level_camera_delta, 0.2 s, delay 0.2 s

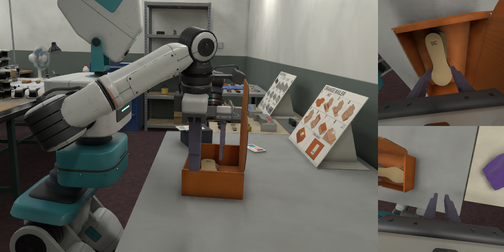R 19 250 740, 1 98 17, -8 17 -98, 21. L 75 347 1085, -4 93 -38, 99 0 -12, 63. Base. Camera 421, 1 22 97, 100 -2 0

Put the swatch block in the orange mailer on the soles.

R500500500 L506448557506492500506 B500500500
